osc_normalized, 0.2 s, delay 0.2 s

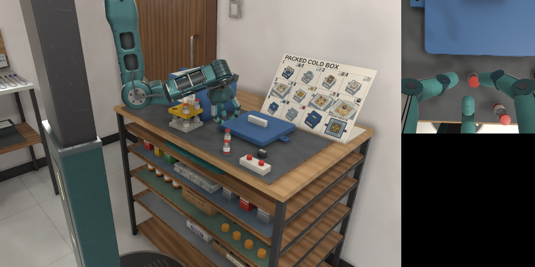R 429 -23 972, 33 7 -94, -31 -94 -18, 33, tips 0 -24 152, 22 12 153, -21 12 153. Base. Camera -265 -881 1438, 50 75 -44, 83 -56 0

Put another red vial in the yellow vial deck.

[0.000, -0.007, -0.005, 0.000, 0.000, 0.000, 0.56, 0.000, 0.000, 0.000, 0.000, 0.000, 0.000, 0.000, 0.000, 0.000, 0.000, 0.000, 0.000]
